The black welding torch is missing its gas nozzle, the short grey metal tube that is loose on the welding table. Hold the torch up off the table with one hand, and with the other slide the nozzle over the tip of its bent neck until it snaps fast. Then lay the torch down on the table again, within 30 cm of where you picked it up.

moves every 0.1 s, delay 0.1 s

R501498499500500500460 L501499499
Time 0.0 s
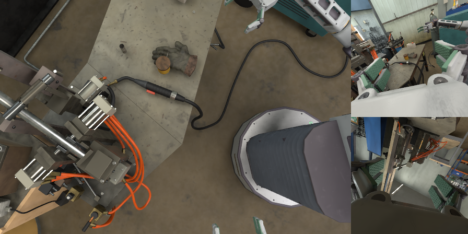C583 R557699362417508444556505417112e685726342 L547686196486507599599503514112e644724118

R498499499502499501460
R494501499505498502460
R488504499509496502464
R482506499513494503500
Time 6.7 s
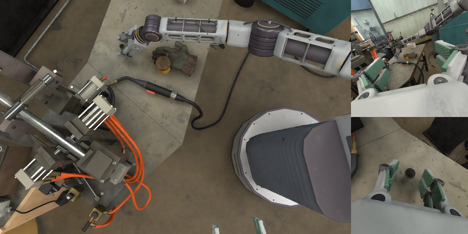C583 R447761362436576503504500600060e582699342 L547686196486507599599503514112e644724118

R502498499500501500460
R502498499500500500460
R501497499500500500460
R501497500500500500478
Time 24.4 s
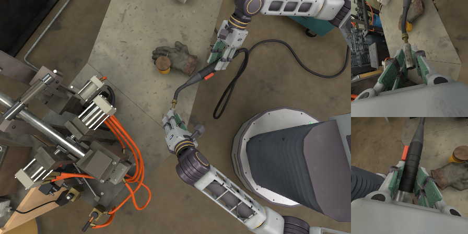C583 R545726330468572439449541575034e661707370 L501717275474570567575558469019e594702178

hold
L502499502501501500500
L503500505
L503500508500502499500
L504500509
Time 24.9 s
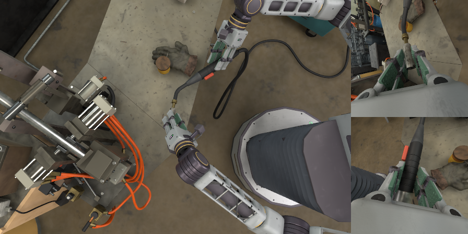C583 R545726330468573439449541576034e661707370 L501717275474570567575558469019e594703179

L504500510501502500500
L504501508501502500500
L505500509
L506500511
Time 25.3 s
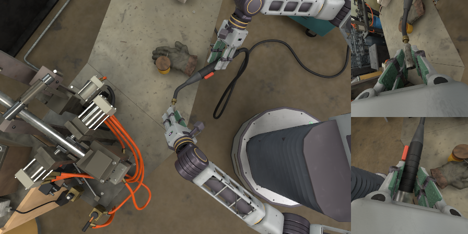C583 R545726331468573440450541576034e662707370 L501718278475570567575558468019e594701181

L507501512
L508501513
L508501514
L509501515
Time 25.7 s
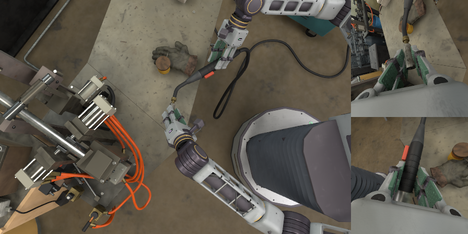C583 R545726331468574441451541577034e662707370 L500719280475570567575558468019e594701182

L509501516501503499500
L510501517501504498500
hold
L508499508
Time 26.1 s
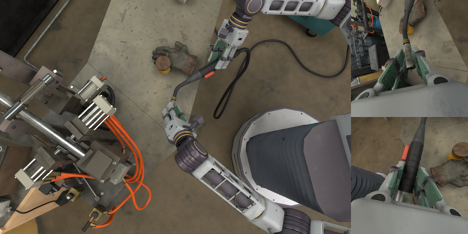C583 R545726331469574441451541577034e662707370 L501720283476570567575557467019e594700185

L507497499501501500500
L506494492500499501500e500503490
L505493488500498501500
L503494488500498501500
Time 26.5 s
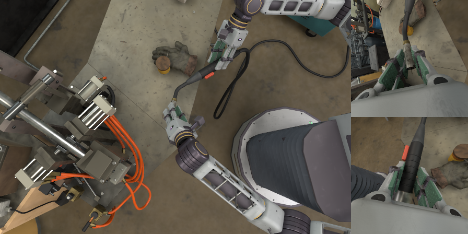C583 R545726330469573439449541576034e661707370 L501719282475570567575558468019e594701183

L502496491
hold
hold
hold
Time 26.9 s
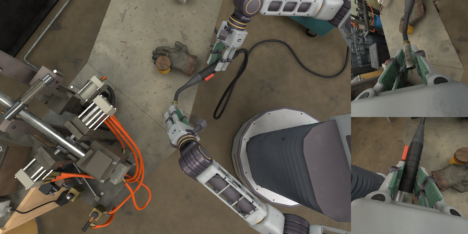C583 R544726329469572438447541574034e661707370 L502718279474569567575558469019e595703180

L500499500500500500531
L500500503500501500500
hold
L502497499500500500531
L504492492
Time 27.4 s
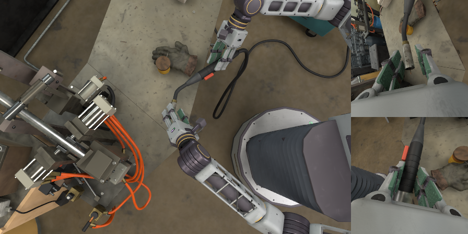C583 R544726330468572439448541575034e661707370 L502719280474569567575558469047e594702181

L506485486
L508477480
L510472477
R498496498500503499500 L509469475
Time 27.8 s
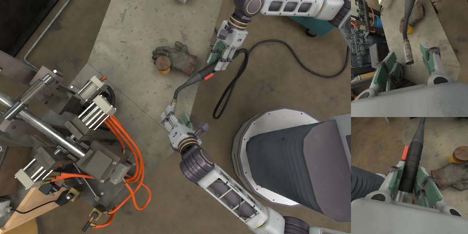C583 R545726330468572439448541575034e661707370 L503715277474569567575558469060e595703177

R494497496501506499500 L508469476
R491497494502510499500 L506472481
R488497493503513499500 L505478486
R485497492504516500500 L503486492
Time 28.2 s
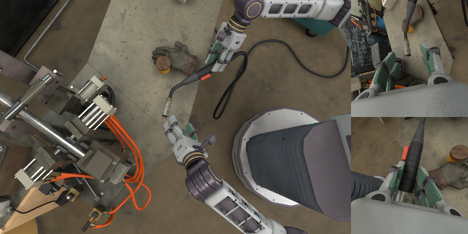C583 R542726329465573442454540579034e661707370 L506703267474569567575558469060e594703170

R484496491504517501500
R484496490504516501500
R483496491504516501500
R483496491504516501500
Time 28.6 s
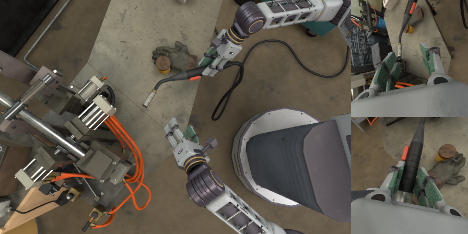C583 R535726325452577458476535591034e658705372 L507699264474570567575558469060e594702169

R483496490504516502500
R483497490504516502500
R482498490504516502500
R482498490504516501500
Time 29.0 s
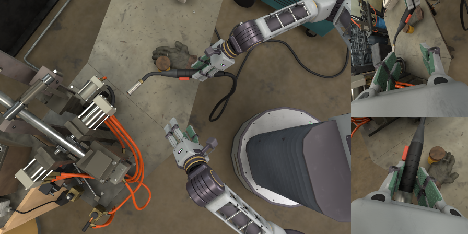C583 R527727322442578477499528596034e650701375 L507699264474570567575558469060e594702169

R482498490503515501500e463480507
R485498491503512501500e466478506
R489498493502509501500e471477505
R491498497502507501500
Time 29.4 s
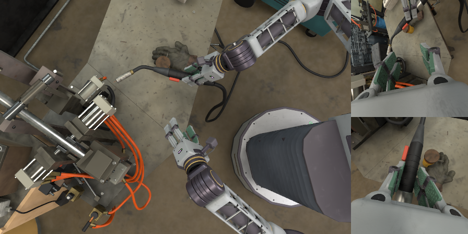C583 R518728317437578498524521595034e635694378 L507699264474570567575558469060e594701169

R491498497502507500500
R491499496502508500500e480517488
R488501494502509500500e481534480
R487503492502509500500e480539474
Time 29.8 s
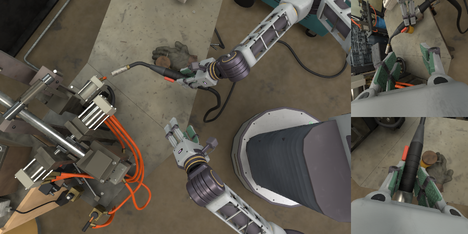C583 R514730316437578508534518592034e626693376 L507699264474570567575558469060e594701169

R486503492502510500500
R483507491503512499500
R479512490503513499500
R475521489503512497500
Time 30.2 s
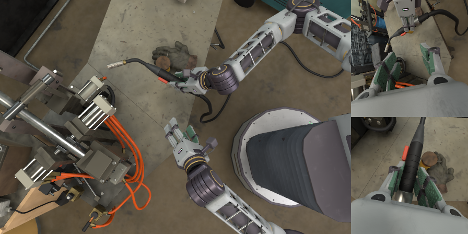C583 R507733314441577523550513585034e616707364 L507699264474570567575558469060e594701169

R474531490502511495500
R478538493500507494500
R485541498499502494500
R494537504498498495500
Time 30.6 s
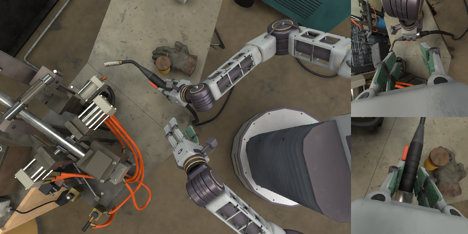C583 R496745310450580534564507577034e604716349 L507699264474570567575558469060e594701169

R501529505498496496500
R504519505
R503512502
R502506500
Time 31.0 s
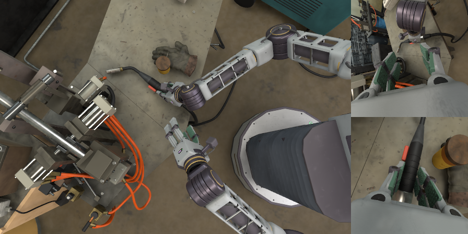C583 R494762311456584530562504579034e605719347 L507699264474570567575558469060e594701169

R502502500
hold
hold
hold
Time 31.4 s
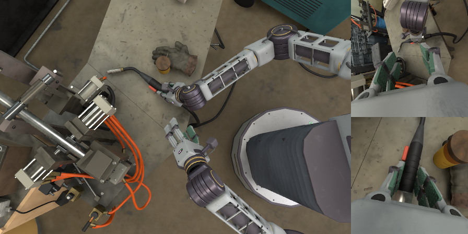C583 R494763312454584530561505579034e606719347 L507699264474570567575558469060e594701169

hold
hold
hold
hold
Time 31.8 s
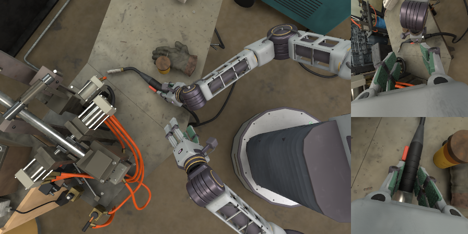C583 R494763312454584530561505579034e606719347 L507699264474570567575558469060e594701169

hold
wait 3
R501496499500500500500
hold
hold
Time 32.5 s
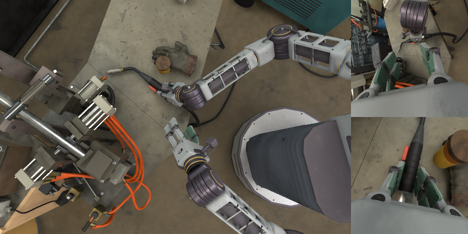C583 R494763312454584530561505579034e606719347 L507699264474570567575558469060e594701169

hold
R502496499500500500500
hold
hold
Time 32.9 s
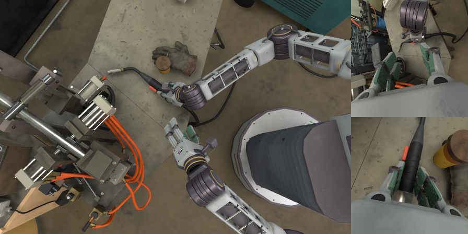C583 R494763311454584530561506579034e606719347 L507699264474570567575558469060e594701169

hold
R500498500500500500528
hold
hold
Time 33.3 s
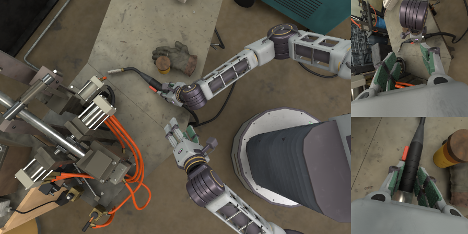C583 R494763311454584530561506579034e606719347 L507699264474570567575558469060e594701169

hold
R501498499501500500507
R503491498
R505481497501500500500
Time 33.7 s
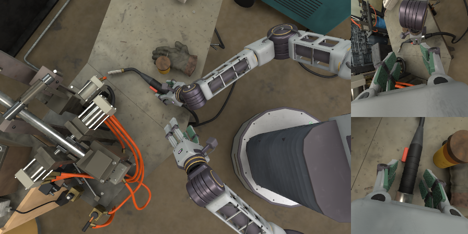C583 R494763311454584530561505579069e606719347 L507699264474570567575558469060e594701169

R507468496
R509459494
R510455493
R510456494
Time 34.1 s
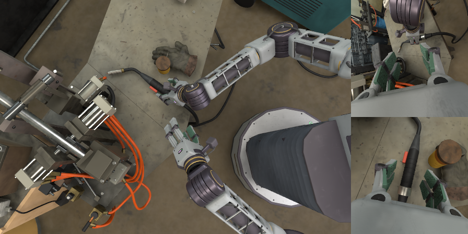C583 R496751310454584530561505579069e605717349 L507699264474570567575558469060e594701169

R509462495
R507471496e492493501
R504484497
hold
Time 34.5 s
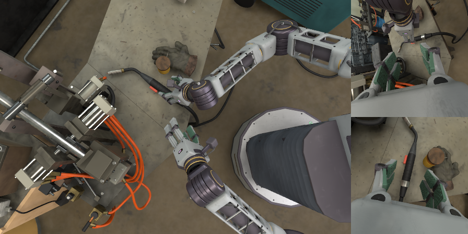C583 R500736308454584530561505579069e603715350 L507699264474570567575558469060e594701169

R501498499
hold
hold
hold
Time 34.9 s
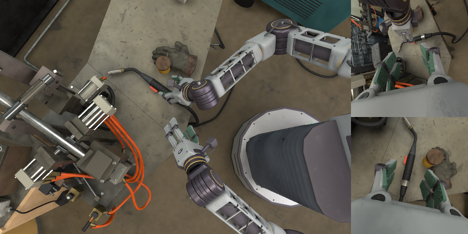C583 R500735307455584530561505579069e602714350 L507699264474570567575558469060e594701169

hold
hold
hold
hold
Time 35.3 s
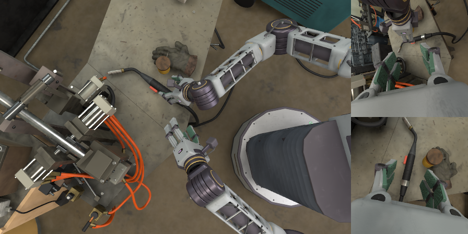C583 R500735307455584530561505579069e602714350 L507699264474570567575558469060e594701169

hold
hold
hold
hold
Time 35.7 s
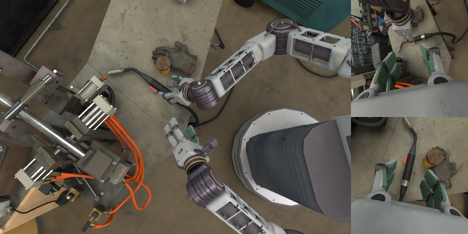C583 R500735307455584530561505579069e602714350 L507699264474570567575558469060e594701169

done
